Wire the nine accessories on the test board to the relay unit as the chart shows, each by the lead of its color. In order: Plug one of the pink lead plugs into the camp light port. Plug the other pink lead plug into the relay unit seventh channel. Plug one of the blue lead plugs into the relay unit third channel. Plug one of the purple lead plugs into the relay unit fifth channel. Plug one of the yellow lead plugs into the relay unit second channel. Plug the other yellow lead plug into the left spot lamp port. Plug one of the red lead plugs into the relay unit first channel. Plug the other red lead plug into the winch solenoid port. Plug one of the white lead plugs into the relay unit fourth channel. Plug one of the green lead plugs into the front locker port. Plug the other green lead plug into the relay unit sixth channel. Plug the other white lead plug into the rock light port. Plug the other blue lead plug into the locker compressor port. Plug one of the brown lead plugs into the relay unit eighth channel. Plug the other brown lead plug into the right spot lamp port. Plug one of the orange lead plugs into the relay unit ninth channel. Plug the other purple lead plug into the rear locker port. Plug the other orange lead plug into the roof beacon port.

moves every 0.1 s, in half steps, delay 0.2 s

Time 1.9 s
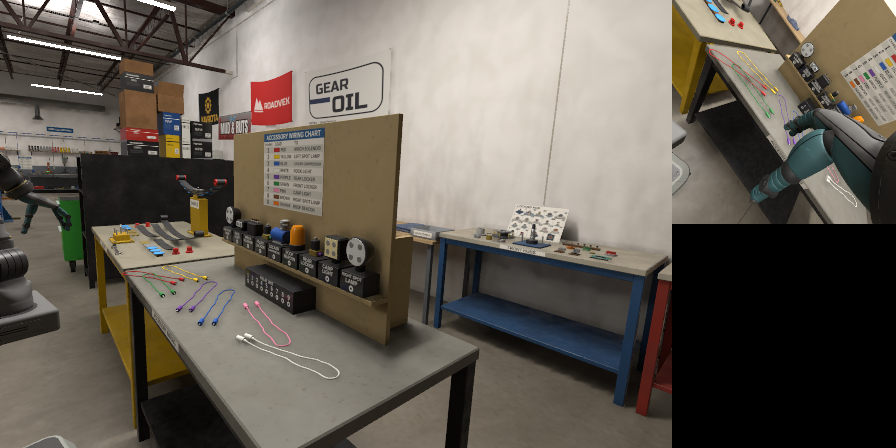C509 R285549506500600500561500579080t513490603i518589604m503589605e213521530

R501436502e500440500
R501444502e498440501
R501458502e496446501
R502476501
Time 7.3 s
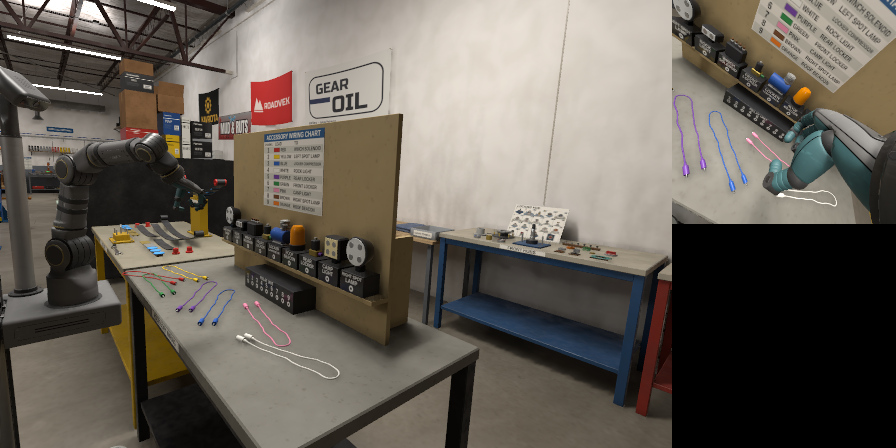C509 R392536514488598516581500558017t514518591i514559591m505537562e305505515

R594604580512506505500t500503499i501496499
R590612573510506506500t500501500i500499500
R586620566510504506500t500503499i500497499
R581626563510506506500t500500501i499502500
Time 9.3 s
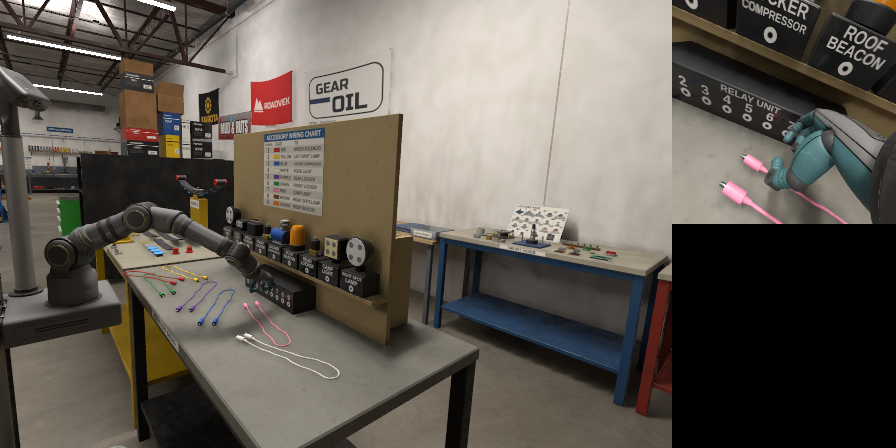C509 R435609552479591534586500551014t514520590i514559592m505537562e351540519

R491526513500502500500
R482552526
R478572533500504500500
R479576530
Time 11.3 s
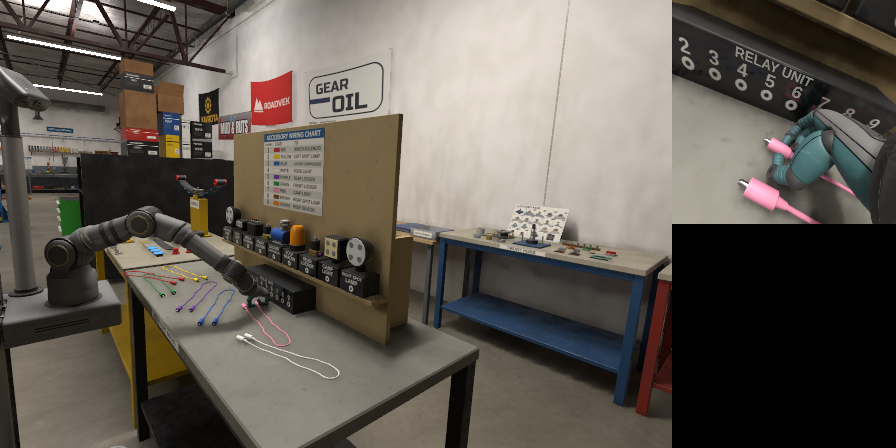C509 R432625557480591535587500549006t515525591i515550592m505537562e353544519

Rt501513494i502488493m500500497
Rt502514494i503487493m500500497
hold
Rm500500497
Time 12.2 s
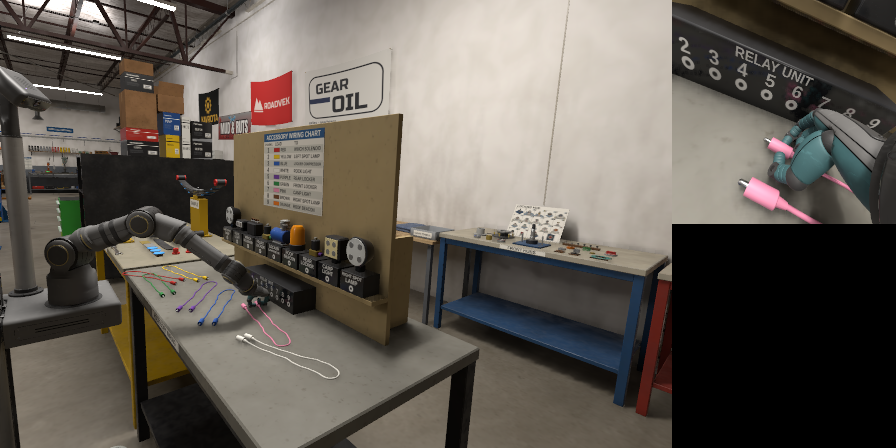C509 R432625557480591535587500549002t515527590i515548591m505537555e353544519

R460414490i503486492m500501499
R444400486
R435394482
R438402484
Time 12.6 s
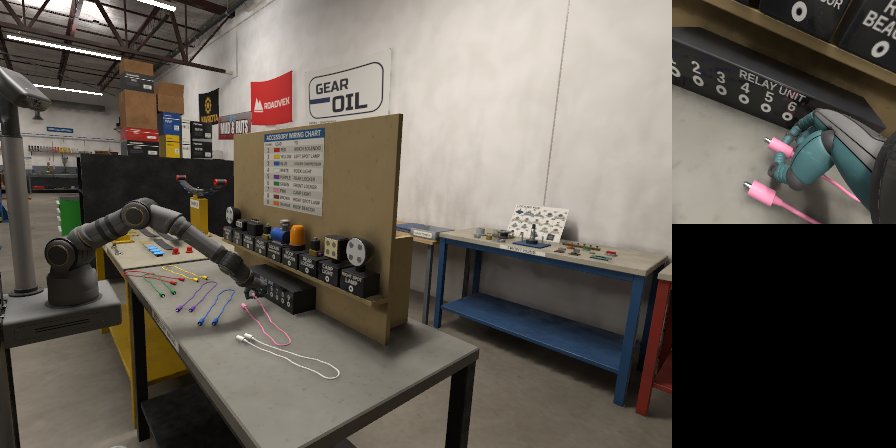C509 R428616556480591535587500549003t515527590i515548591m505537553e349537519

R446418485
R463444491
hold
hold
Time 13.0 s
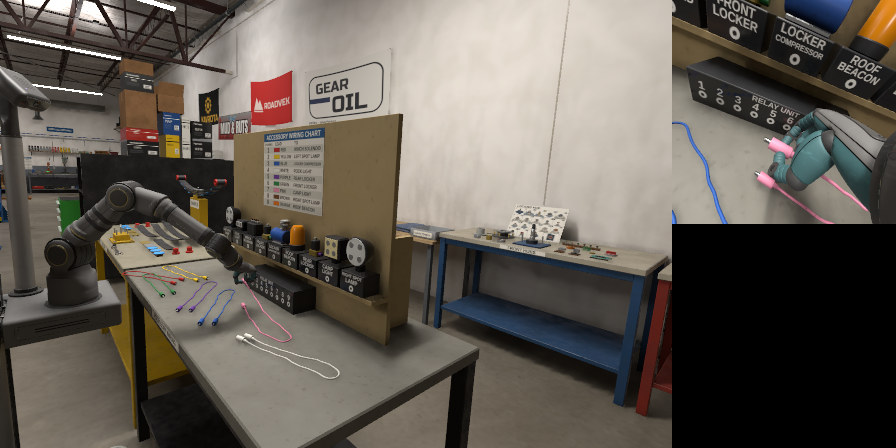C509 R419601553480592535587500549003t515527590i515548591m505538553e338522517

hold
hold
hold
hold
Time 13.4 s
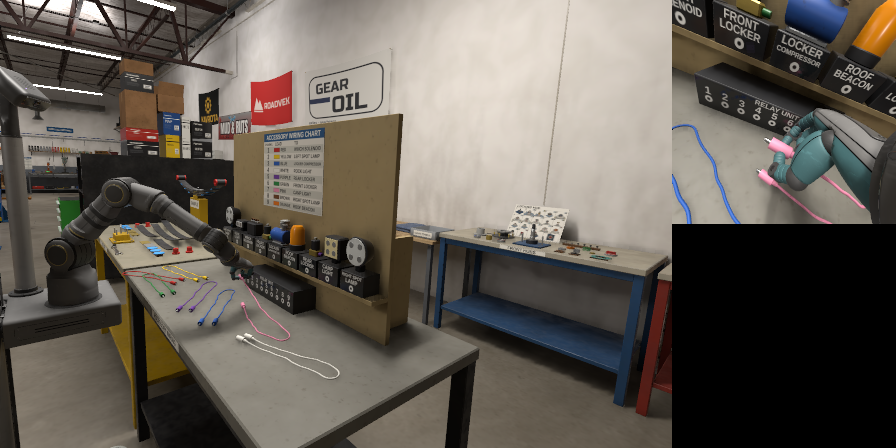C509 R418599553480591535587500549003t515527590i515548591m505538553e336521517

hold
B500495500
B500486500
B501474500
B501462500
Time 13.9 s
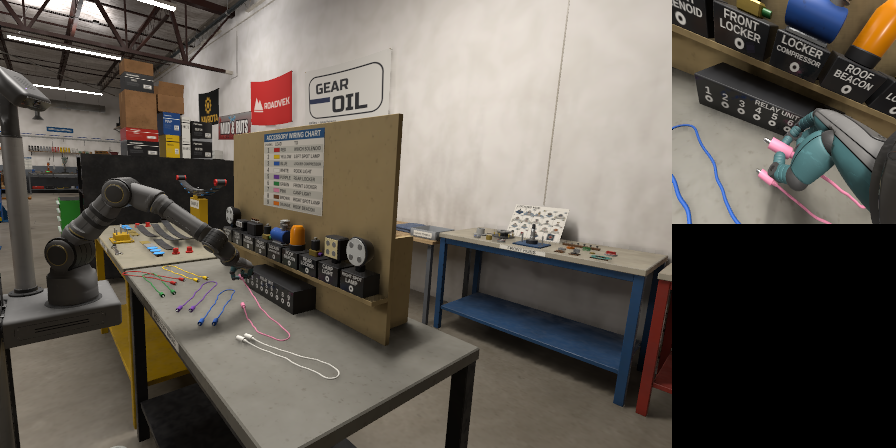C509 R418599553480592535587500549003t515527590i515548591m505538553e337521517

B502452500
B502444500
B502437500
B501432500
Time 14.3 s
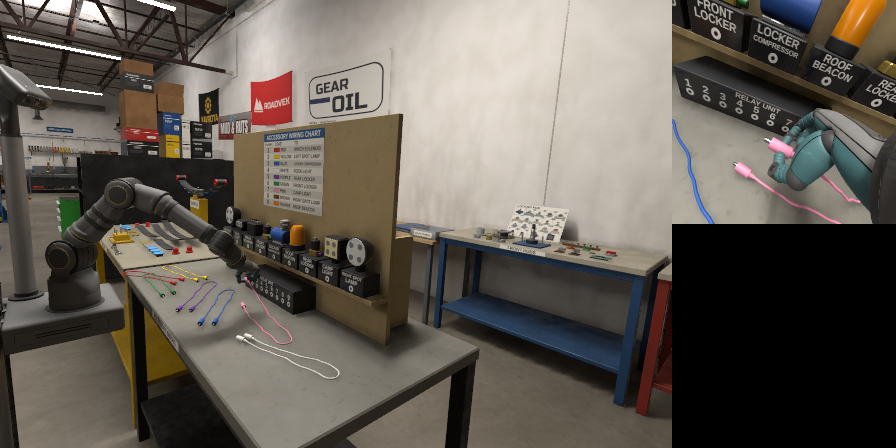C509 R427599542480592535587500549003t515527590i515548591m505538553e346521507

B502428500
B502427500
B502428500
B502431500
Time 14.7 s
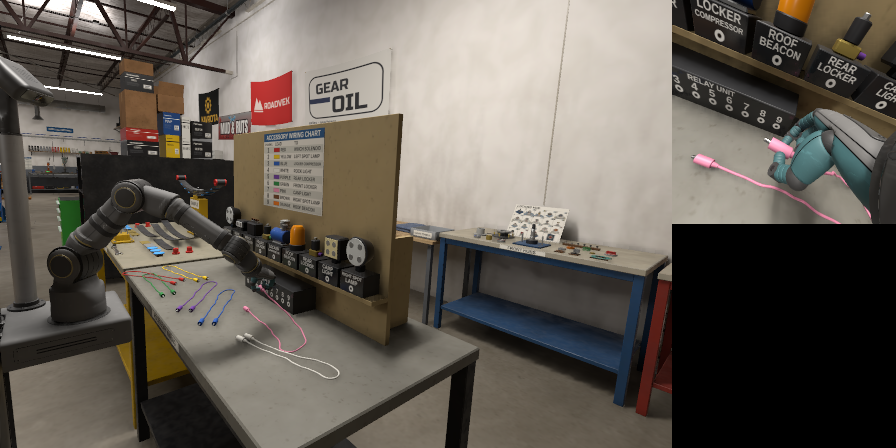C509 R445599522480591535587500549003t515527590i515548591m505538553e363521487

B502436500
B502443500
B501452500
B501461500
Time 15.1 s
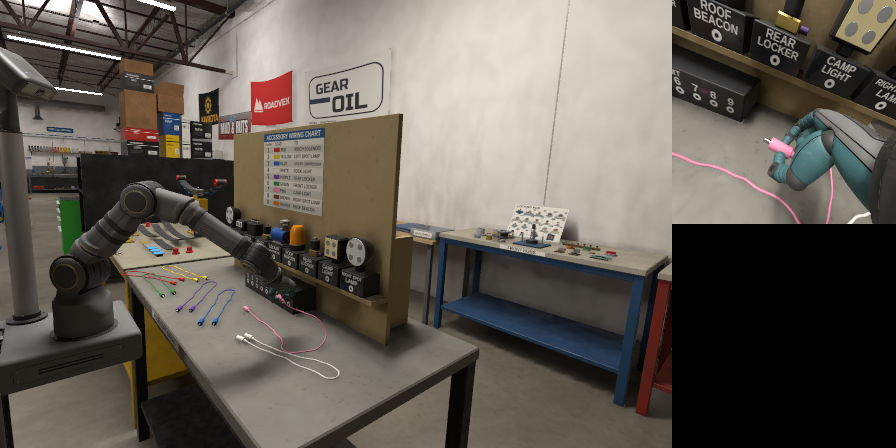C509 R463599501480591535587500549003t515527590i515548591m505538553e382521466

B500472500
B500484500
hold
hold
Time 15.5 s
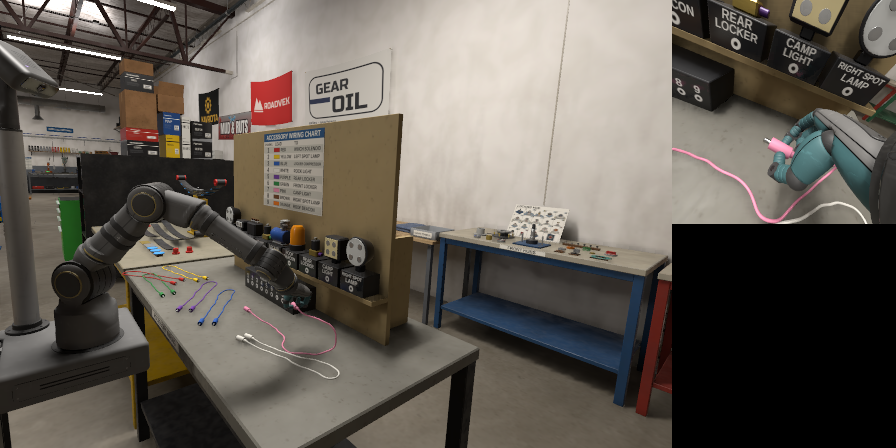C509 R475599489480591535587500549003t515527590i515548591m505538553e393521454

hold
hold
hold
hold
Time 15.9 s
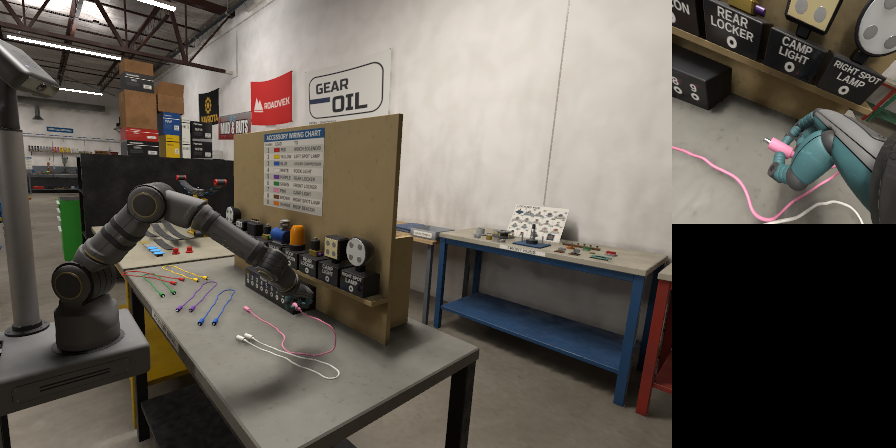C509 R475599488480591535587500549003t515527590i515548591m505538553e394521453

R499488504499514502500
R498476509499528504500
R498462515498546507500
R496452522498558509500
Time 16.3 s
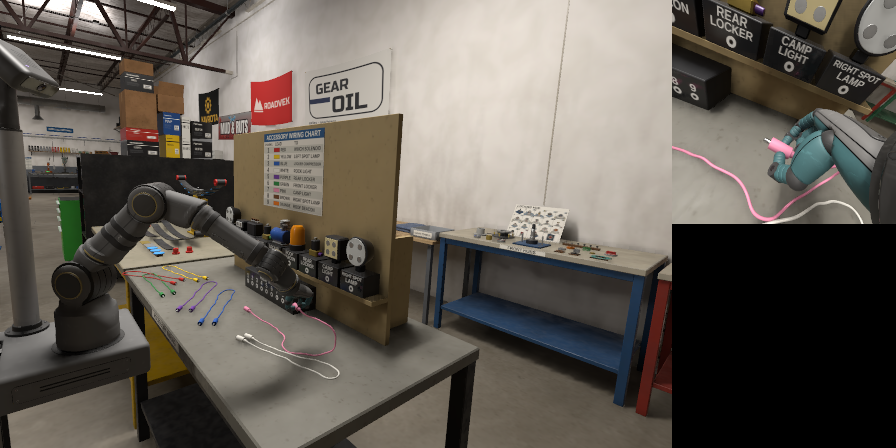C509 R475599488480591535587501548003t515527590i515548591m505538553e394521453

R496450522497564511500
R496448524499568511500
R496452524499568511500
R496454524499568511500
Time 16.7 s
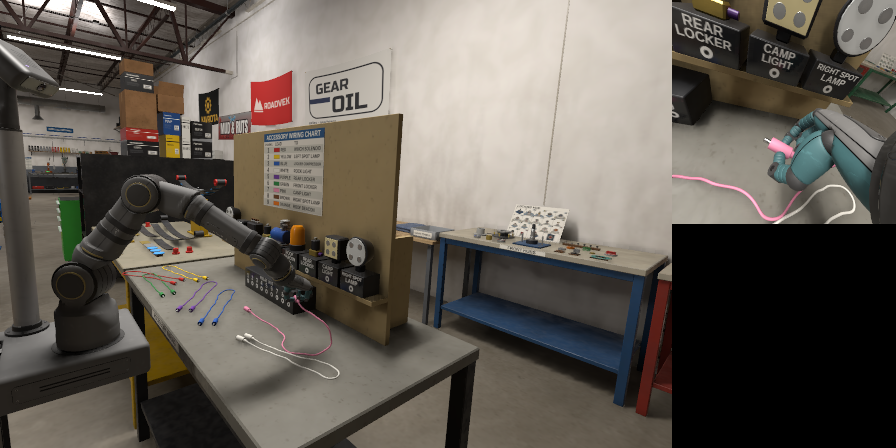C509 R475593491485591538597505525003t515527590i515548591m505538553e387516457

R496458524499568511500
R496462524501570510500
R497468526501570510500
R497474526503570510500
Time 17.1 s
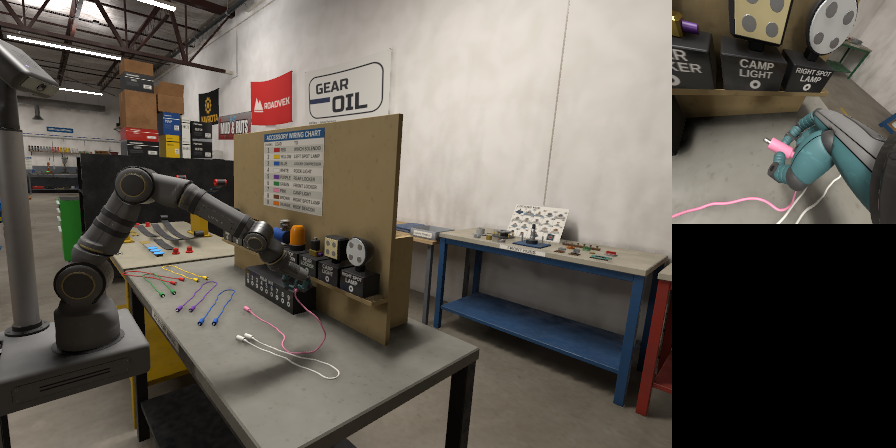C509 R474587494493591541599511491003t515527590i515548591m505538553e379512465

R497480526503570510500
R498484523505570509500
R502492524505570509500
R511502526505566509500
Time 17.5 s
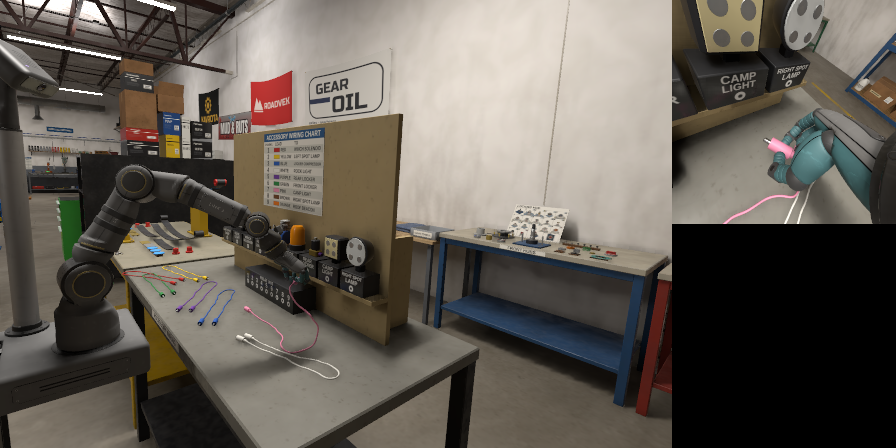C509 R474582498504591542587518453003t515527590i515548591m505538553e374512475

R527516524502552508500
R539528521501536504500
R537526513501520502500
hold
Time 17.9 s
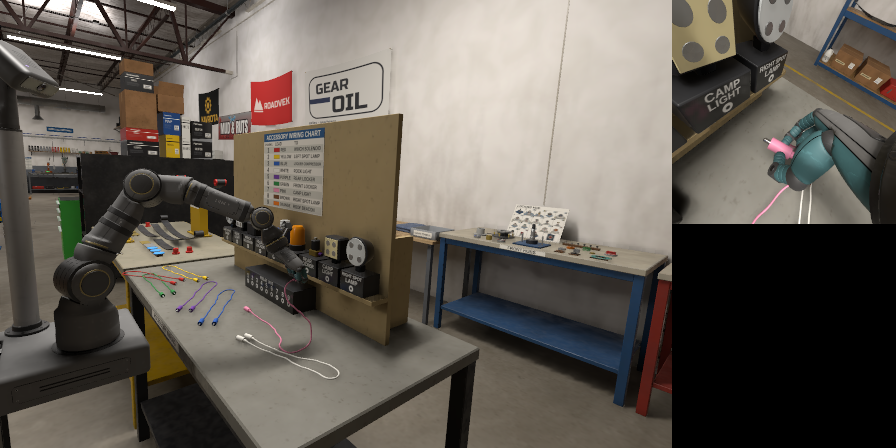C509 R475582502513590541569522431003t515527590i515548591m505538553e375516482

R511508501
hold
hold
hold
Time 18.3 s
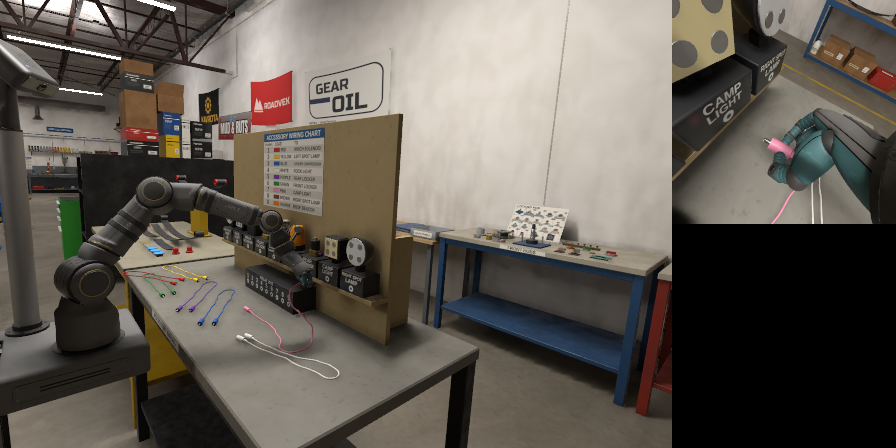C509 R479585503515590540562523425003t515527590i515548591m505538553e379521486

hold
Rt502515492i503486491m500500499
hold
R502500501
R518502512502502499500
R536504526503504497500
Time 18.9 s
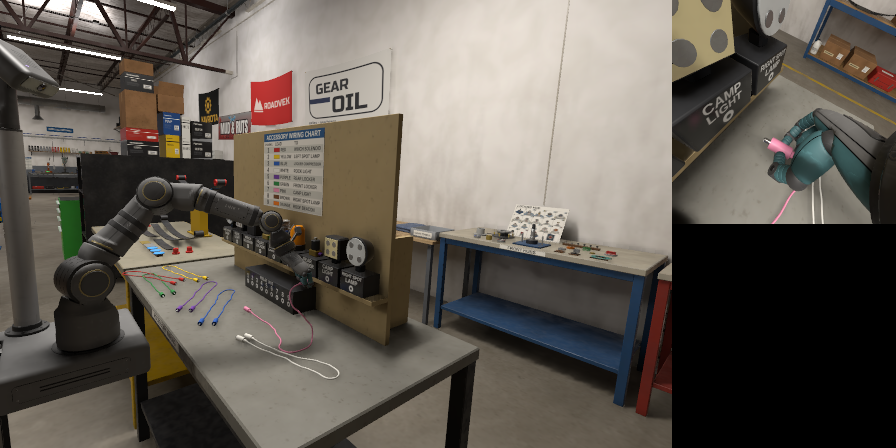C509 R479585503516590540562523425003t515527589i515548591m505538553e379521486

R548504533
R551504534503504495500
R543502530
R536502526
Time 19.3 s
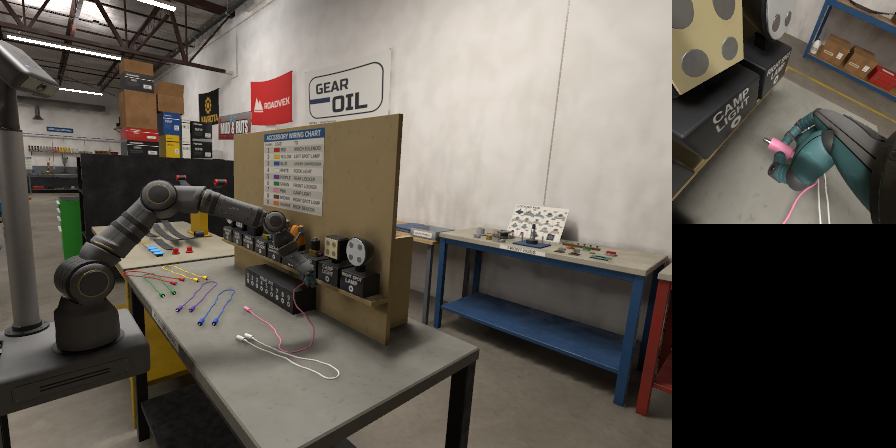C509 R483586506517590541562523425003t515528589i516548591m505538552e382524488

R528500521
R522500519
R519500516
R516500512
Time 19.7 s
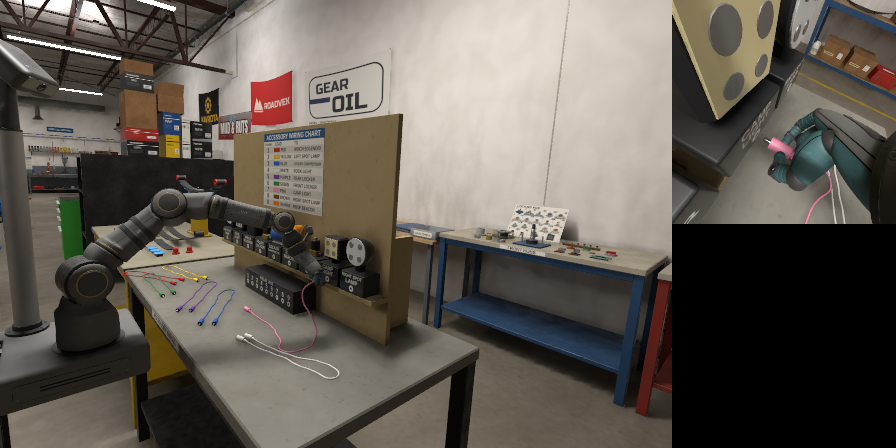C509 R489586510519589541561522424003t515528589i516548591m505538552e387529489

R513500511
R511498511
R514498513
R514500515
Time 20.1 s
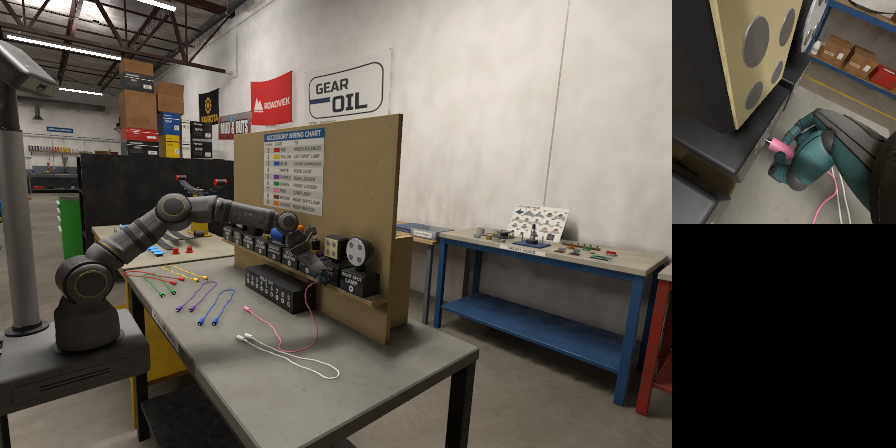C509 R491586512519589541561523424002t514528589i515548591m505538552e389532490

R514500515
R513500517
R510500514500500500500
hold
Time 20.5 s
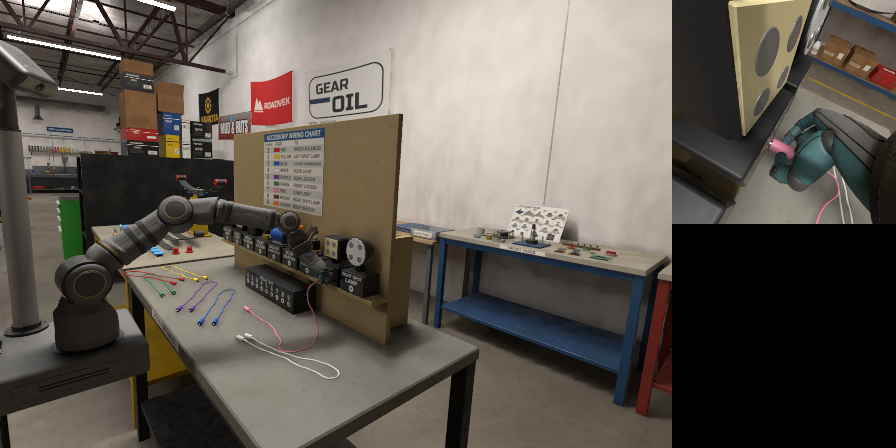C509 R493586513519589541561523424002t513528589i515549591m505538552e391534490

hold
hold
Rt505514494
hold
hold
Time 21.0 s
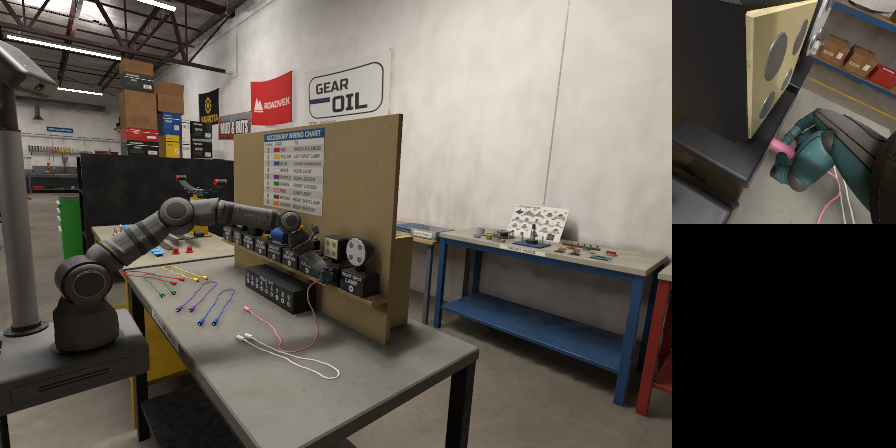C509 R493586513519589541560523423002t513528589i515549591m505538552e392535490

R504502507
R499502504t504511495i502488493
Rt502504499i501495498
Rt499500500i499500500
R502500506t499499500i498501500
Rt499498500i499501500
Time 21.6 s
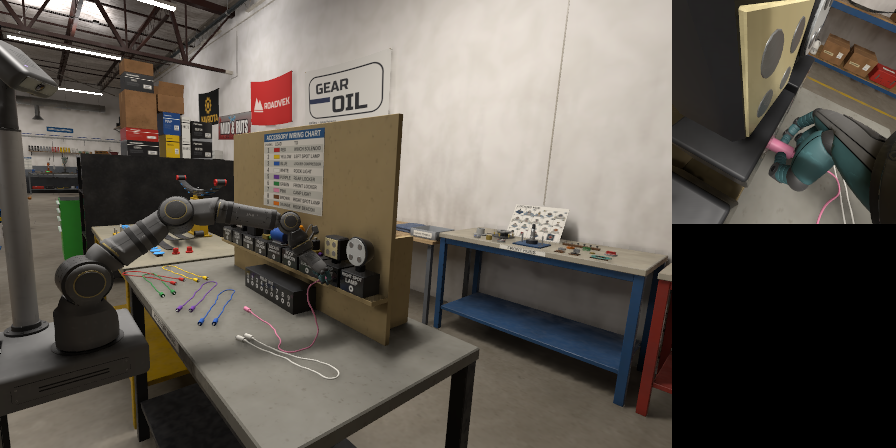C509 R492586513519589542560523423003t514528589i517549592m505538552e391534490

Rt500497500i500501499
Rt500495500i500505499m500500501
Rt501494501i499508499m500499505
Rt501497501i499508500
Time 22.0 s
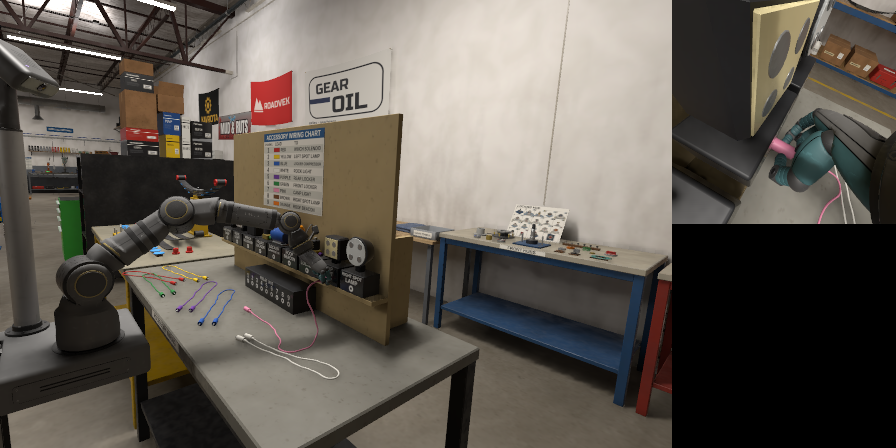C509 R493586514519589542561523424006t513525589i515552592m505538552e391534490

Ri499503500m500499505
Rm500500504
Rt501500500m500500504
Rm500500504
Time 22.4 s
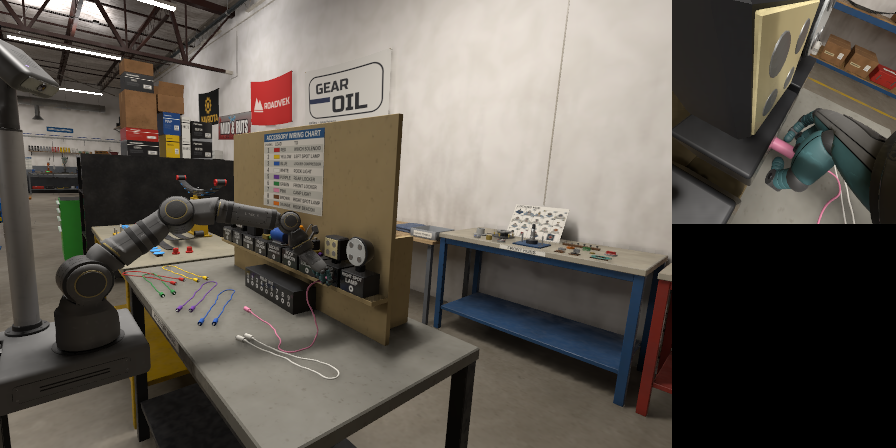C509 R493586514519589542561523424014t513521590i514559591m505536556e391534490

Rm500501505
Rm500501506
Rm500501506
Rm500501507
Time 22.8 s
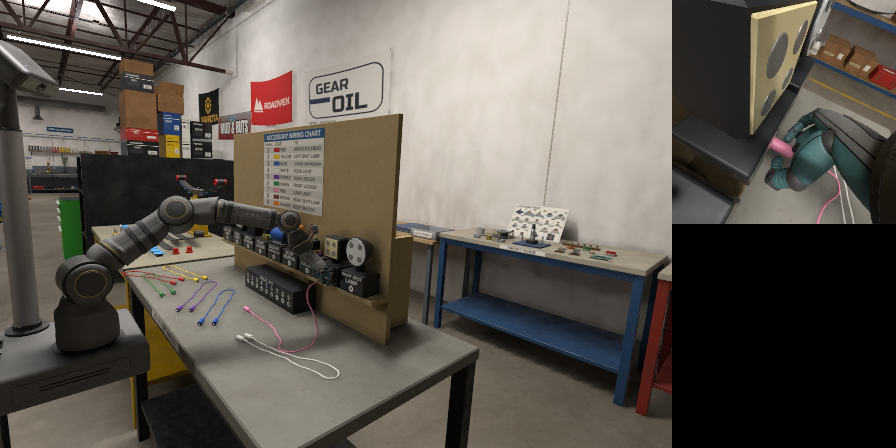C509 R492586514519589541561523424014t514521590i514559591m505536559e391534490

hold
Rm500502505
hold
hold
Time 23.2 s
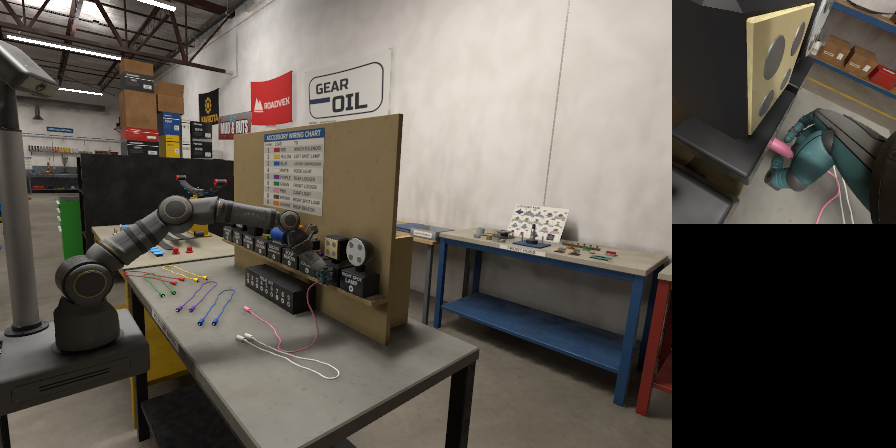C509 R492585514519589541561522424014t514521590i514559591m505536563e390533490

Rm500501503
Rm500501502
hold
hold
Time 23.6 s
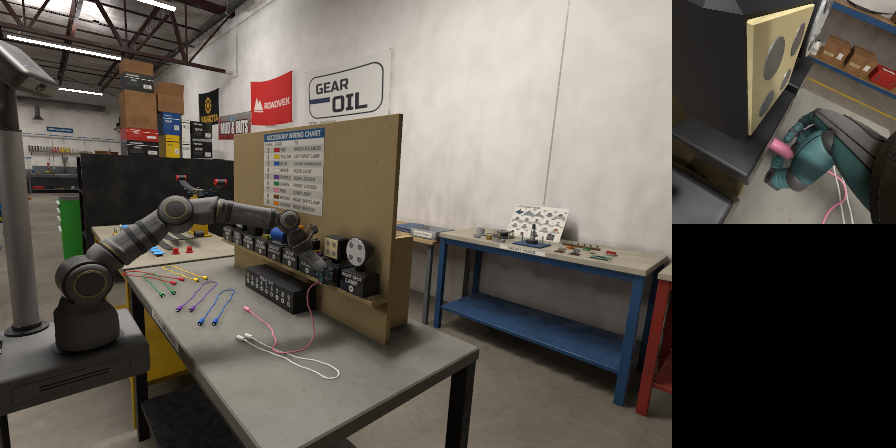C509 R492585514519589541561522424014t514521590i514559591m505537564e390533490

R498488492m499501501
R489470480
R469458463
R449454449m500500499
R432458440
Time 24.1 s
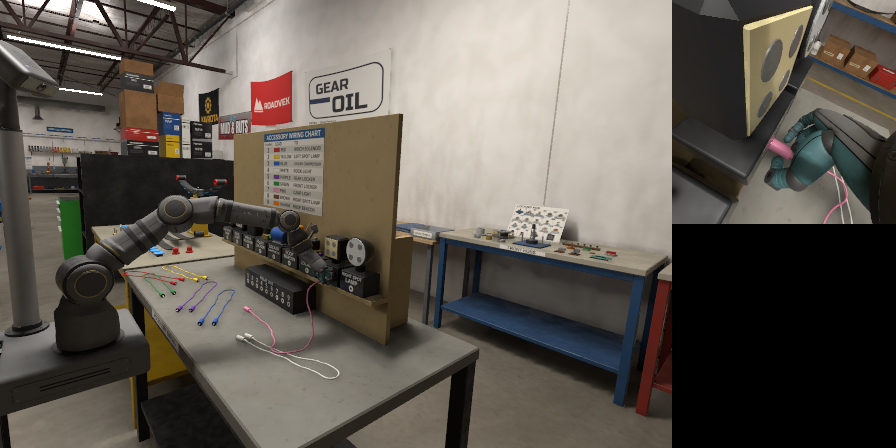C509 R492585513519589541561523424014t514521590i514559591m505537564e390532490

R423464438
R428472441m500499499
R439478450
R460488467
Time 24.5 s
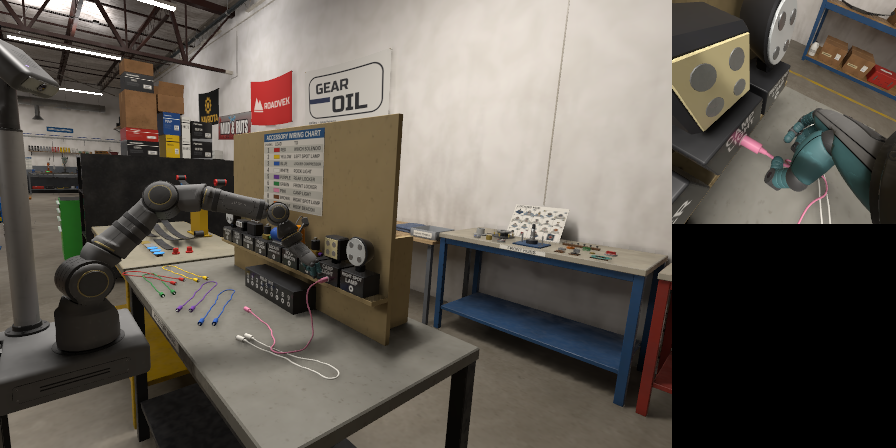C509 R484578505520589542561522424014t514521590i514559591m505537564e381522486

hold
hold
hold
hold
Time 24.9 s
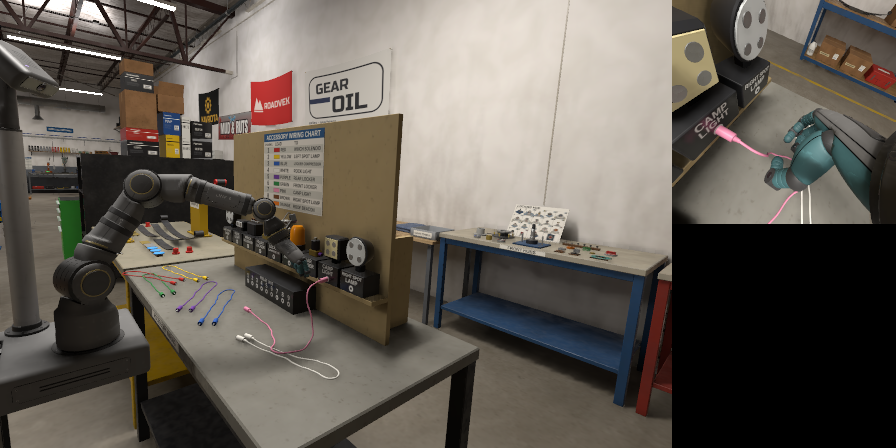C509 R476575499519589542561522424014t514521590i514559591m505537563e374515482

hold
hold
hold
R502498499
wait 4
B499507500
B498521500
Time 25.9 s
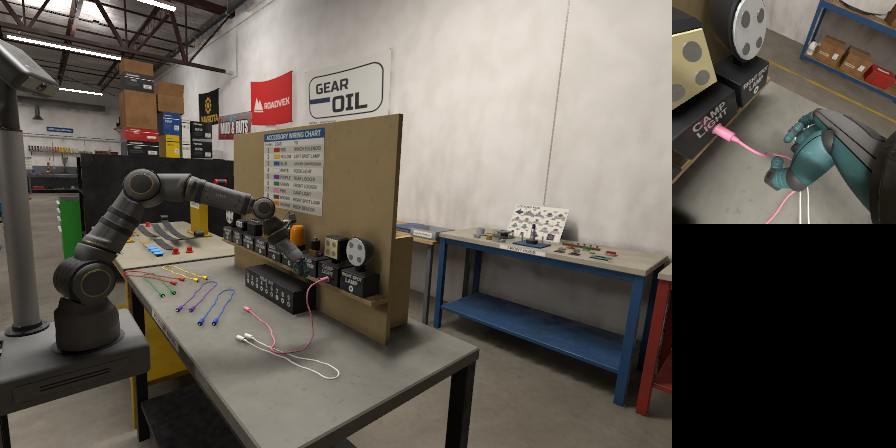C509 R476575499519589541561523424014t514521590i514559591m505537563e373515482

B497536500
B496549500
R497498503 B494558500
B494564500
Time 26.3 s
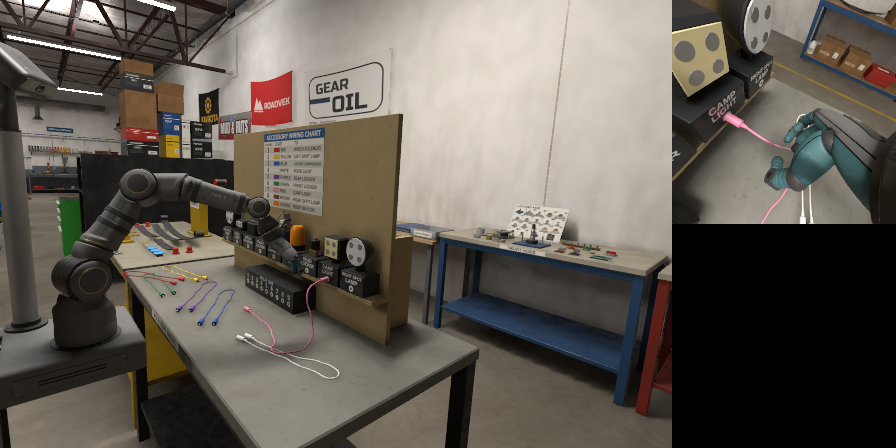C509 R469575505519589542561523424014t514521590i514559591m505537563e368515487

B494564500
B495560500
B495552500
B496541499
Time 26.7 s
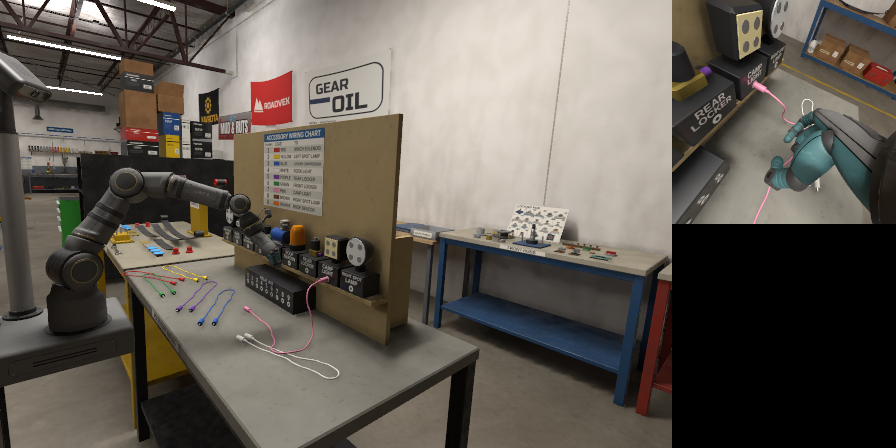C509 R451575523519589541561522424014t514521590i514559591m505537563e351515504

B497527499
hold
hold
hold
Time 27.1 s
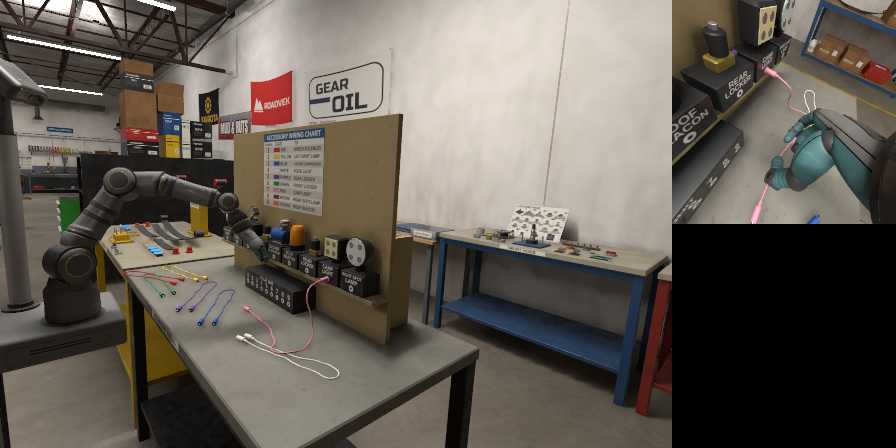C509 R440575534519589541561522424014t514521590i514559591m505537563e339515516

hold
hold
hold
hold
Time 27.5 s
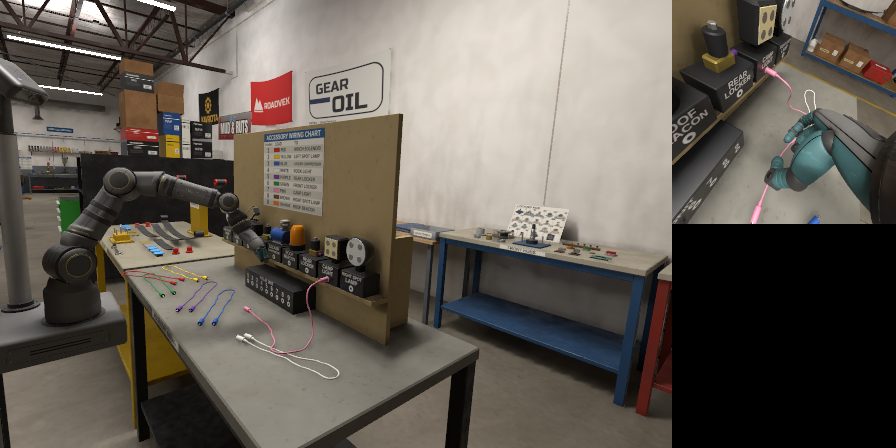C509 R441575533519589541561523424014t514521590i514559591m505537563e338515516

R498502501499484498500
R496502501497468497500
R492506502496448493500
R491506505495436491500
R489510505495428491500
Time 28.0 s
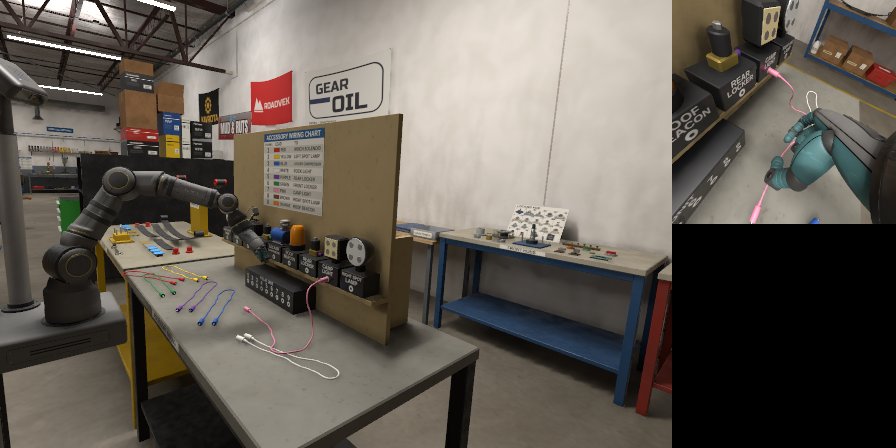C509 R441575533517589542565522427014t514521590i514559591m505537563e338514515

R487514506495424491500
R489518505497422490500
R489520505497422490500
R489526505499422488500
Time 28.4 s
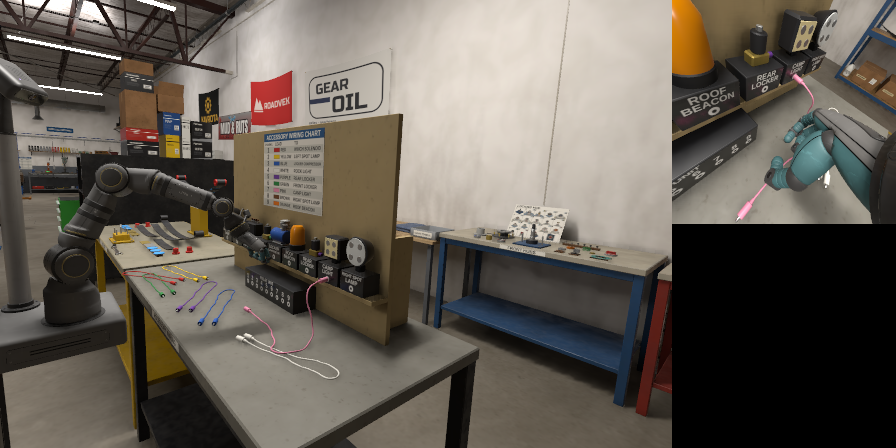C509 R439577534506590544586517453014t514521590i514559591m505537563e338511508

R489530505499422488500
R488538507499422488500
R488546507501422489500
R488554507503422489500
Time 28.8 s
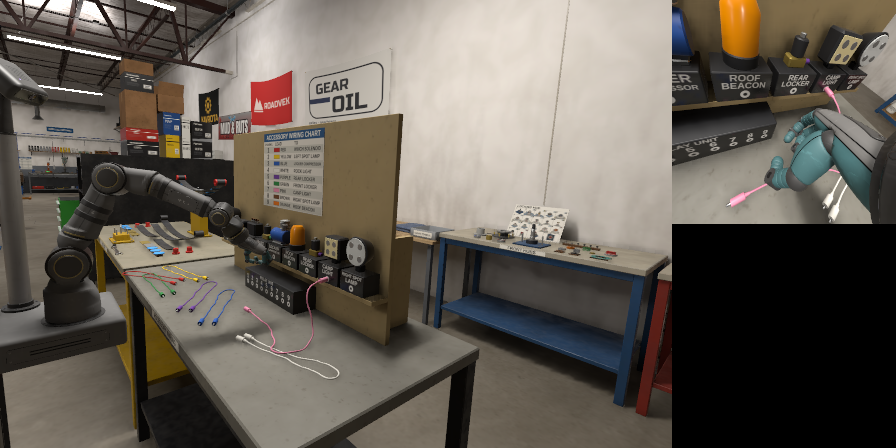C509 R436581535493590543599512490014t514521590i514559591m505537563e341511501

R489560507503422489500
R489568507505422488500
R490576509505422488500
R489594507506430490500
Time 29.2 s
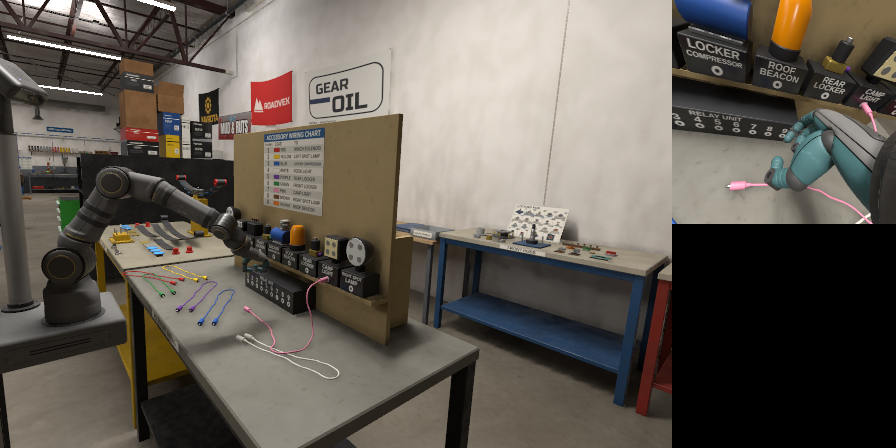C509 R434588536482591538595507529014t514521590i514559591m505537563e347513496

R491610506504442491500
R493608504502460493500
R496596501
R496564501
